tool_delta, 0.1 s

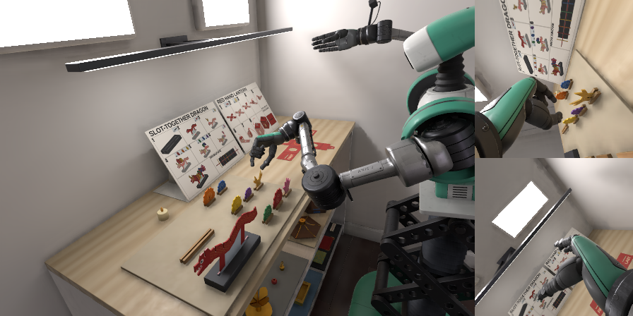R 313 88 1171, -99 14 -8, -7 3 100, 96, tips 15 -12 123, 21 106 124, 4 106 125, -13 107 122, -28 104 102. L 30 465 905, -45 65 -61, 85 11 -52, 12, tips 15 -27 124, 15 -66 125, 6 -43 74, -10 -40 66, -21 -40 59. Base. Camera 580, -4 43 90, 100 10 0

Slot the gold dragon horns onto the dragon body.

R500500500500500500500 L532494494501499498494t500497500i500503500m501500500r500500500l500500500 B500500500
